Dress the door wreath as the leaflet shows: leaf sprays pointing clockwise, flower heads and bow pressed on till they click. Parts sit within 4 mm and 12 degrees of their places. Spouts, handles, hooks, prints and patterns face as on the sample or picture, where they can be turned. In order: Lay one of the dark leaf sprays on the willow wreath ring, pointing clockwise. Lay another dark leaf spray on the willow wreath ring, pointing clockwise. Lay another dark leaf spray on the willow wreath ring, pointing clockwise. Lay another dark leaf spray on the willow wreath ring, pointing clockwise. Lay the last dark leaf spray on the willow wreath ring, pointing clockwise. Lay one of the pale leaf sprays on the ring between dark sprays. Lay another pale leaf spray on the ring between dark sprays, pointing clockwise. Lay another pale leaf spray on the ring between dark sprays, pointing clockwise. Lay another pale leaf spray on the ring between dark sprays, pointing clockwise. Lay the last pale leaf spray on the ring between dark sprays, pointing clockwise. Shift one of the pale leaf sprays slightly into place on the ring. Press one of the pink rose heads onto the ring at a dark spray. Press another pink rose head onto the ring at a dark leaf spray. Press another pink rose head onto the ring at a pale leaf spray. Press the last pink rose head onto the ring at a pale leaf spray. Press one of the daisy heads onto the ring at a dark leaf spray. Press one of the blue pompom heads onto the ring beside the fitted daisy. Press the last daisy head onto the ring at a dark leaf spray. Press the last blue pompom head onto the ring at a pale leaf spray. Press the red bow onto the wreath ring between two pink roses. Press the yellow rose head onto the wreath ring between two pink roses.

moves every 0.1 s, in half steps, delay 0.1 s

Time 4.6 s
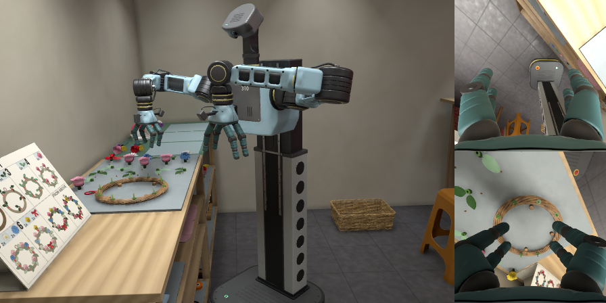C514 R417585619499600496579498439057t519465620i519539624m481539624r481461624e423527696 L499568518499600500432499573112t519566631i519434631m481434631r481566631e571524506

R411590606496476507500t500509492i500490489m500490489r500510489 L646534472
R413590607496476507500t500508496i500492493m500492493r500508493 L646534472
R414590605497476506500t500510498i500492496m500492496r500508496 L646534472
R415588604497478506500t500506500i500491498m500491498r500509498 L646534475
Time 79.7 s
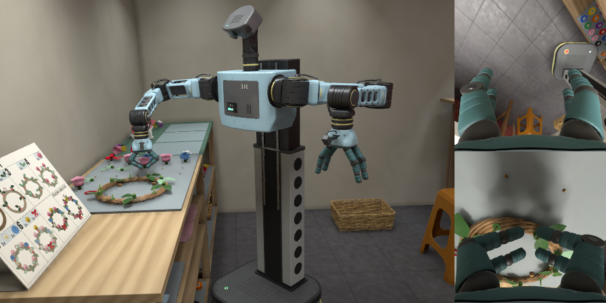C514 R407614635502599489599500517014t519485609i519515609m481515609r481486609e423539713 L580589517500600500433500574112t519566631i519434631m481434631r481566631e628540576

R375498622501542501500
R378498619501540501500
R391500607501536501500
R410500589500530503500
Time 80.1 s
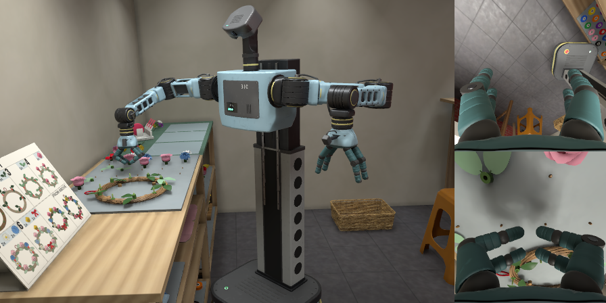C514 R386614655500599489600499493014t519485609i519515609m481515609r481486609e429538720 L580589517500600500433500574112t519566631i519434631m481434631r481566631e628540576

R438498560500520503500
R462500536500512503500
R483500517
hold
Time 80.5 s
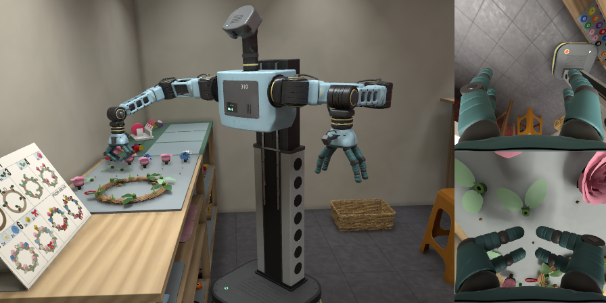C514 R374614667498599489598500480014t519485609i519515609m481515609r481486609e430538721 L580588517500600500433500574112t519566631i519434631m481434631r481566631e628540576

R499500501
hold
hold
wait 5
R501500499
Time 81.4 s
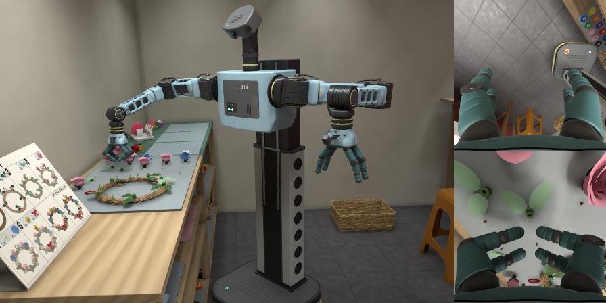C514 R373614668497599489598501479014t519485609i519515609m481515609r481486609e430538721 L580588517500600500433500574112t519566631i519434631m481434631r481566631e628540576

hold
hold
hold
R501512501501500499500
R501524501
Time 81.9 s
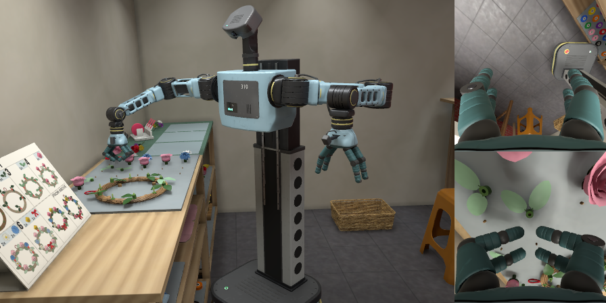C514 R373614667497599489598501479014t519485609i519515609m481515609r481486609e430538721 L580588517500600500433500574112t519566631i519434631m481434631r481566631e628540576

R501538501
R500546503
R501544501
R501534501
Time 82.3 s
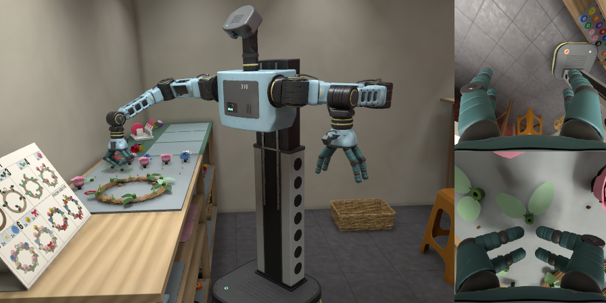C514 R373621668498599490598500479014t519485609i519515609m481515609r481486609e428539720 L580588517500600500433500574112t519566631i519434631m481434631r481566631e628540576

R501524501
R501516501t500505500i500495499m500495500r500504500
R501510501i500495499
R501506501t500505500i500495500r500505500
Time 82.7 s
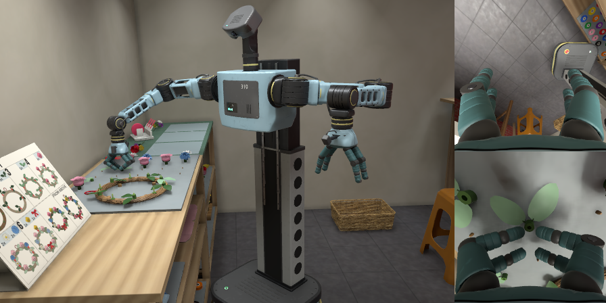C514 R373625668498599490598500479011t519487609i519514609m481513609r481487609e427540718 L580588517500600500433500574112t519566631i519434631m481434631r481566631e628540576

Rt500505500i500495500m500495500r500505500
Rt500505500i500496500m500495500r500504500
Rt500505500i500499500m500495500r500505500
Rt500501499m500498500r500502500
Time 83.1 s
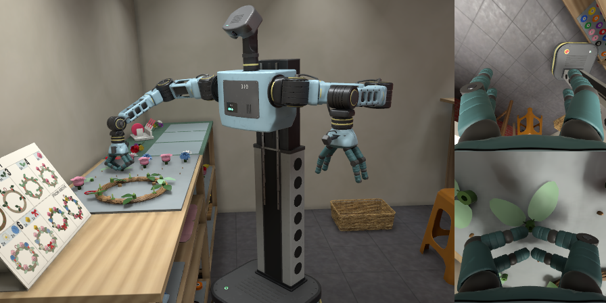C514 R373625668498599490598500479004t519490610i519510610m481508609r481492609e427540718 L580589517500600500433500574112t519566631i519434631m481434631r481566631e628540576

R503504500t500502498i500496497m500499498r500502499
Rt500504496i500493495m500496496r500504496
R503502500t500505496i500492494m500494495r500505495
R503498500i500492495
R503492500
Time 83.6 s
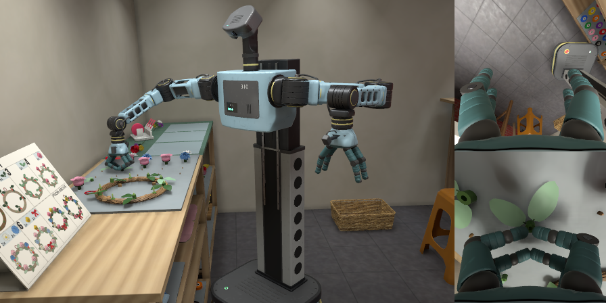C514 R373625668498599490598500479004t519490609i519510609m481506608r481494607e427540718 L580589517500600500433500574112t519566631i519434631m481434631r481566631e628540576

R503486500
R503470494500506500500
R504446487500512500500
R508426467500530500500
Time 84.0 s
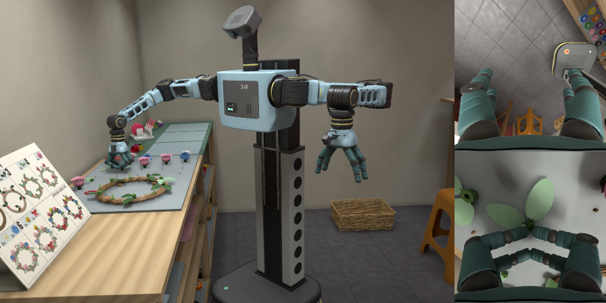C514 R373622667498599490597500478004t519490609i519510609m481506608r481494607e428539719 L580588517500600500433500574112t519566631i519434631m481434631r481566631e628540576

R514412440500554500500
R520420411500578500500
R526440389500598500500
R530462379500610500500
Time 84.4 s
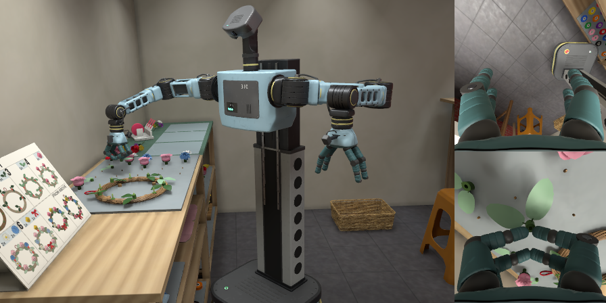C514 R375610657495599492586500449004t519491609i519510610m481506608r481494607e428538719 L580588517500600500433500574112t519566631i519434631m481434631r481566631e628540576

R533480376499614499500
R535492383497610500500e453502420
R532498398497598500500
R527498422499576501500
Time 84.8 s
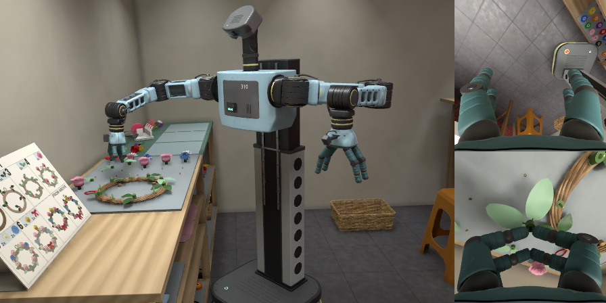C514 R380606637491599496540500408004t519491609i519510610m481506608r481494607e421539708 L580589517500600500433500574112t519566631i519434631m481434631r481566631e628540576

R518498449500550500500
R510498474500528500500
R507500490
hold
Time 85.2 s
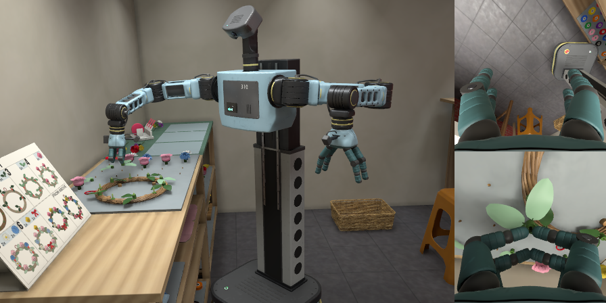C514 R383606629490599499513501401004t519491609i519510610m481506608r481494607e417539700 L580589517500600500433500574112t519566631i519434631m481434631r481566631e628541577

R501502501t500505498i500491494
hold
hold
hold
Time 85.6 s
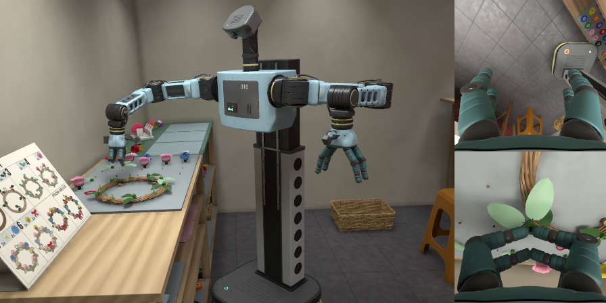C514 R383606629490599499512500401003t519490610i519510610m481506608r481494607e417539699 L580589517500600500433500574112t519566631i519434631m481434631r481566631e628541577

hold
hold
hold
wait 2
R512510508499510501500
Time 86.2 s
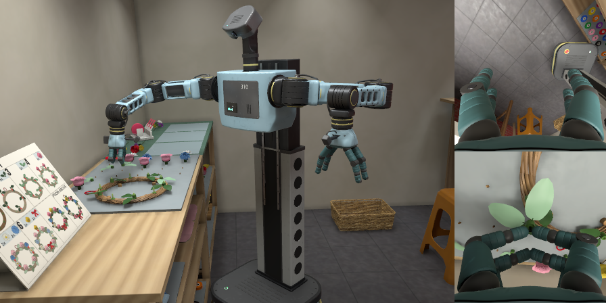C514 R383606629490599499512500401003t519490610i519510610m481506608r481494607e417539699 L580589517500600500433500574112t519566631i519434631m481434631r481566631e628541576

R522522512497522500500
R533534514497530500500
R533538514500530500500e508530512
R525532511500522500500e508536509
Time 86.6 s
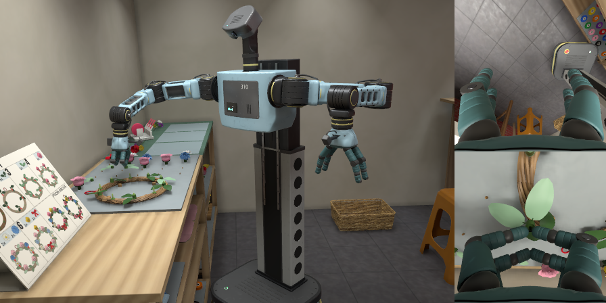C514 R387611630489599500498499400003t519490610i519510610m481506608r481494607e417541701 L580589517500600500433500574112t519566631i519434631m481434631r481566631e628541576

R515524508
R504514504
R503512503
R501512501
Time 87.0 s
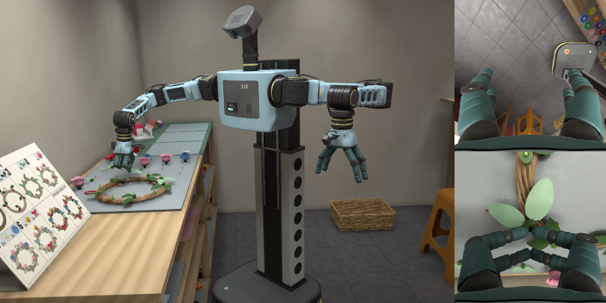C514 R389614631489599500493500400003t519490610i519510610m481506608r481494607e418544702 L580589517500600500433500574112t519566631i519434631m481434631r481566631e628540576

R501516501
R501520501
R501520501
R501518501
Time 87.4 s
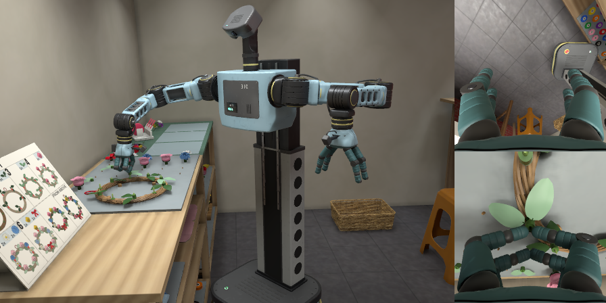C514 R389617631489599500493499400003t519490610i519510610m481506608r481494607e418545702 L580589517500600500433500574112t519566631i519434631m481434631r481566631e628540576

R501514501
R501510501
R500506503
hold
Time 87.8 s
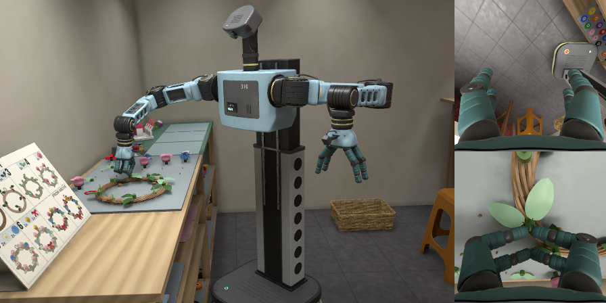C514 R389619631489599500493499400003t519490610i519510610m481506608r481494607e418546701 L580589517500600500433500574112t519566631i519434631m481434631r481566631e628540576

hold
R501500501
hold
hold
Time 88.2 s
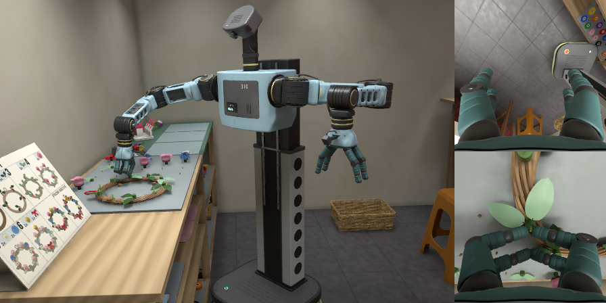C514 R389620631489599500493499400003t519490610i519510610m481506608r481494607e418546701 L580589517500600500433500574112t519566631i519434631m481434631r481566631e628540576

hold
Rt500504497i500494496m500497498r500503498
R501496501t500501499i500498499m500499499r500501499
R501494501t500499500i500501500m500501500r500499500
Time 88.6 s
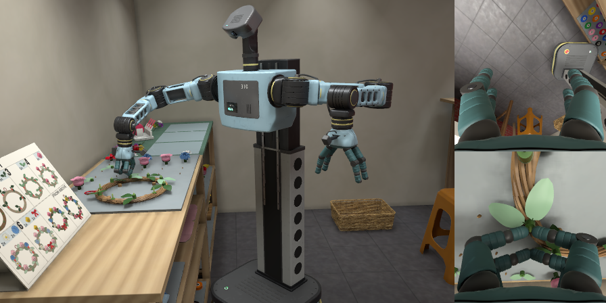C514 R389620631489599500493499400003t519490610i519510610m481506608r481494607e418546701 L580589517500600500433500574112t519566631i519434631m481434631r481566631e628540576

R500488503t500496500i500504500m500503500r500497500
R495478512t500494500i500506500m500505500r500495500
R486470525500496500500i500505500m500507501r500494501
R467472551500490500500m500506501r500494501
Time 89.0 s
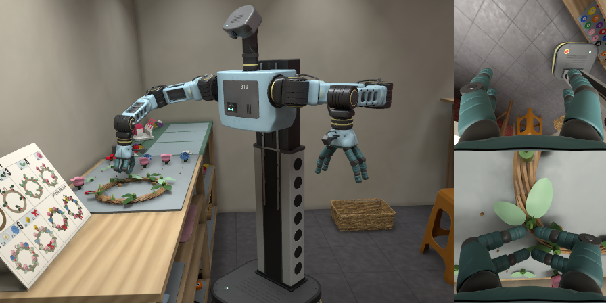C514 R388618632489599500493500400011t519486610i519513610m481509608r481490608e418546702 L580589517500600500433500574112t519566631i519434631m481434631r481566631e628540576

R451478579501484499500t500500499m500505501
R432488609503480500500
R421494628500476500500
R413498639500472500500
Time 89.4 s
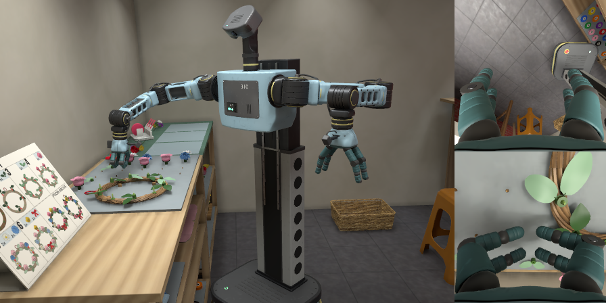C514 R380614644490599500502500400014t519485609i519515610m481515609r481486609e421543708 L580589517500600500433500574112t519566631i519434631m481434631r481566631e628540576

R409498644500472500500
R410496645501472501500
R413498642500472503500
R421498628500474503500
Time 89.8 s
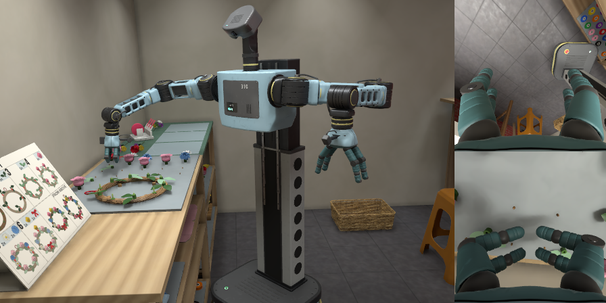C514 R365614667491600498518500402014t519485609i519515610m481515609r481485609e426540716 L580588517500600500433500574112t519566631i519434631m481434631r481566631e628540576

R434498607500478503500
R455498575501486501500
R474498544501492501500
R490500520
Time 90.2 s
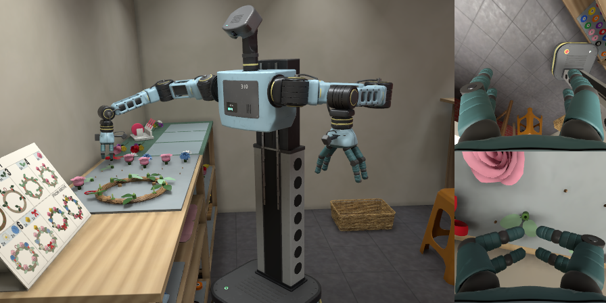C514 R354614684491599496529499404014t519485609i519515610m481515609r481485609e427540717 L580588517500600500433500574112t519566631i519434631m481434631r481566631e628540576

R496500507501498501500
hold
hold
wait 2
R503500500
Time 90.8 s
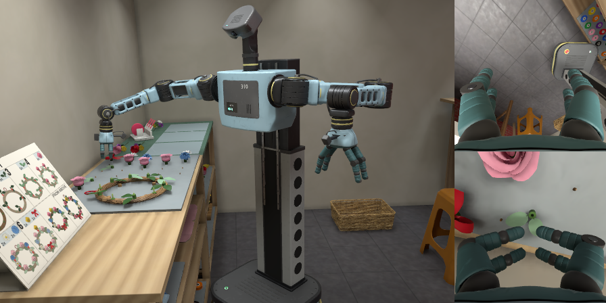C514 R353614686490599497530500405014t519485609i519515610m481515609r481485609e426540717 L580588517500600500433500574112t519566631i519434631m481434631r481566631e628540576

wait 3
R501512499
R504524496
R503538494
R504546496
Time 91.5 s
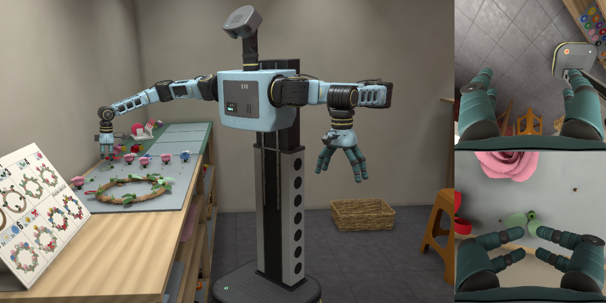C514 R353616685490599497530500405014t519485609i519515610m481515609r481485609e426541717 L580588517500600500433500574112t519566631i519434631m481434631r481566631e628540576

R503544497
R503534500
R503524500
R501516501t500505500i500494499m500495500r500505500
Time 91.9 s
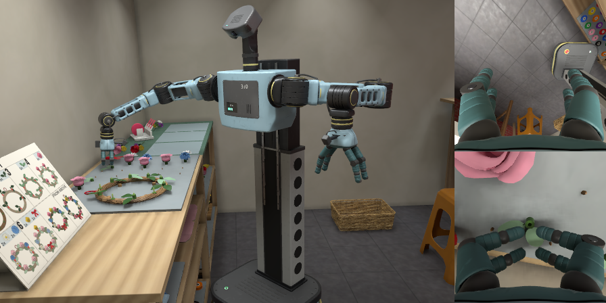C514 R354623684490599497530500405014t519485609i519515610m481515609r481485609e425543715 L580588517500600500433500574112t519566631i519434631m481434631r481566631e628540576

R501510501
R501506501t500505500m500495500
Rt500505500i500495500m500495500r500505500
Rt500499500i500501500m500495500r500505500
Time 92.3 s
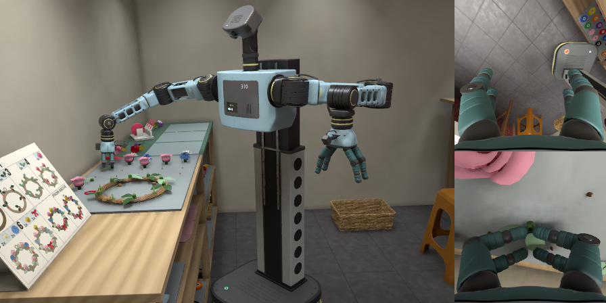C514 R354625684490599497530500405005t519489609i519511609m481511609r481489609e425543714 L580588517500600500433500574112t519566631i519434631m481434631r481566631e628540576

Rt500499500i500501500m500495500
Rt500501500i500499500m500500499r500500499
Rt500503499i500496498m500498498r500502498
Rt500504498i500495498m500498497
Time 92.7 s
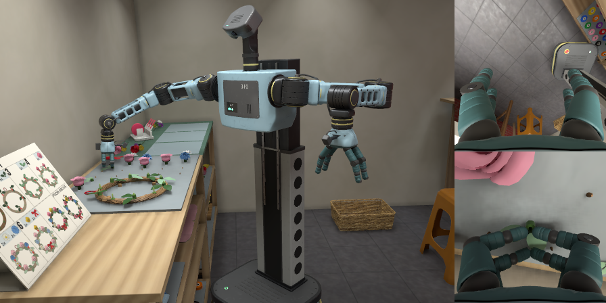C514 R354625685490599497530500405004t519490609i519511608m481507609r481493609e425543714 L580589517500600500433500574112t519566631i519434631m481434631r481566631e628540576

Rm500497497r500503497
R500500500t500504498i500494497m500496498r500503498
R500494500i500493496m500496497r500504497
R501488501
R504472496501498501500t500505497i500492495m500495497r500505497
R513448485501496501500
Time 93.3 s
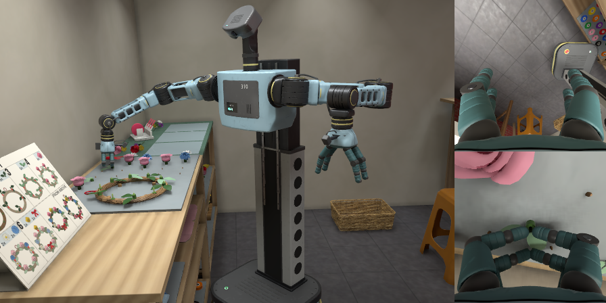C514 R354625684490599497530500405004t519491609i519510609m481506607r481494607e425543714 L580588517500600500433500574112t519566631i519434631m481434631r481566631e628540576

R528428460500488500500
R548420428500480500500
R569430396500470500500
R585450372500464500500
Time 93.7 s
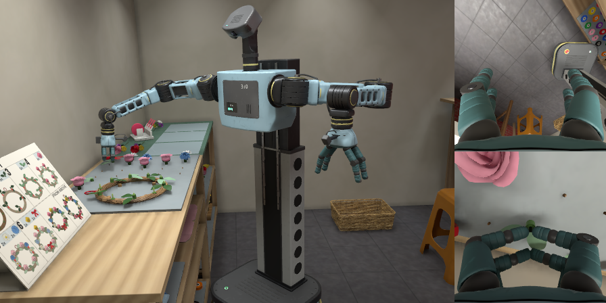C514 R357615679490599497535501406004t519491609i519510609m481506608r481494607e427540717 L580588517500600500433500574112t519566631i519434631m481434631r481566631e628540576

R595472357499460499500
R601486348499458499500
R603496345499456499500
R603498345499456499500e464520444
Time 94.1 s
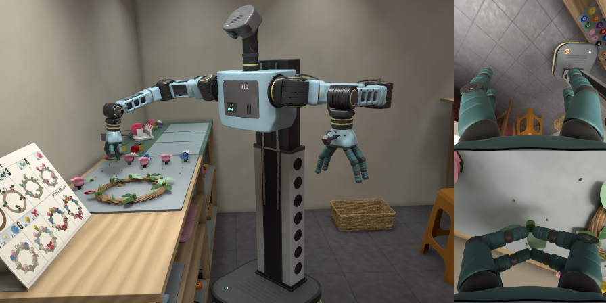C514 R371609657490599495554501416004t519491609i519510609m481506608r481494607e426540717 L580588517500600500433500574112t519566631i519434631m481434631r481566631e628540576

R603500345499456499500e461520433
R605498347499456499500e457518416
R603498348499456499500e459526405
R605498350499456499500e463528394
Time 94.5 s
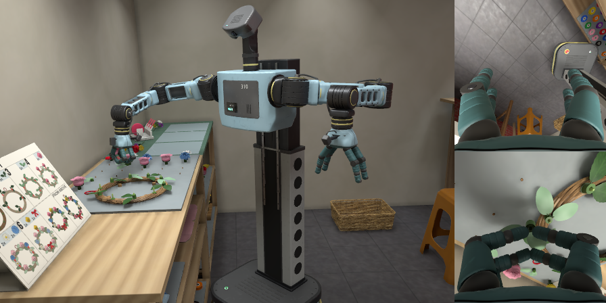C514 R388609632492599493573501431004t519491609i519510609m481506608r481494607e420543706 L580589517500600500433500574112t519566631i519434631m481434631r481566631e628540576

R605500350499456499500e468528383
R606500351499456499500e476526371
R605500352500456500500e485524363
R604498354500456500500e496520357
